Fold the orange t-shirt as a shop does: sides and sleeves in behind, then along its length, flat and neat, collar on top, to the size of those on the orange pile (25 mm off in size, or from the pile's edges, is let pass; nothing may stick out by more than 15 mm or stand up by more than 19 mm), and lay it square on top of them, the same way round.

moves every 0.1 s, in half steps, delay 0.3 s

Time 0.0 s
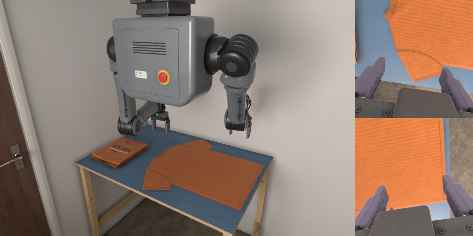C522 R590656570500600500584500445094e561595484 L472657592500600500584500445094e443609507

hold
R500500496500498500500 L502500500500502500500
R501500492500492500496 L502500500500508500496
R499502486500488500500 L504502498500514500500
R499504480500484500495 L506504498500516500495
R500506472500478500500 L508504499500522500500
R500504468500472500495 L512504499500528500495
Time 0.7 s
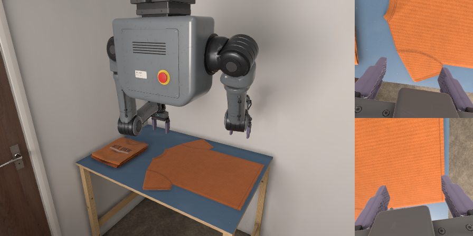C522 R590656568500600500586500450090e560596483 L472657592500600500580500441090e443609507

R501506464500468500500 L512504497500532500500
R501506462500466500495 L512504497500534500495
R501506460500466500500 L514504499500534500500
R501506460500464500495 L514504499500534500495
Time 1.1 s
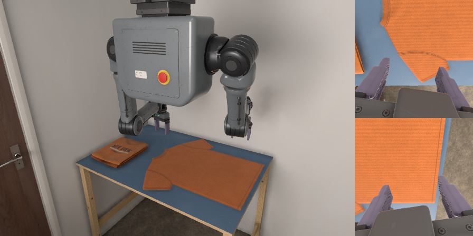C522 R590658561500600500595500469080e559600476 L474658592500600500567500425080e444609507

R501506460500464500500 L514504499500534500500
R499506458498466500495 L512506499500536500495
R499506458498466500500 L512506499500536500500
R499506460500464500495 L512504497500534500495
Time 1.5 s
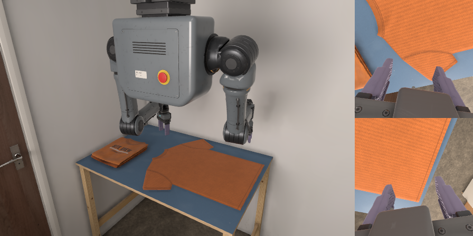C522 R590659552500600501600500496070e557603468 L478659591500600500545500411070e445609507

R501506460500466500500 L512504497500534500500
R501506460500466500495 L514506497500536500495
R501506460500466502500 L514506499500536500500
R499506460500464502495 L512504499500534500495
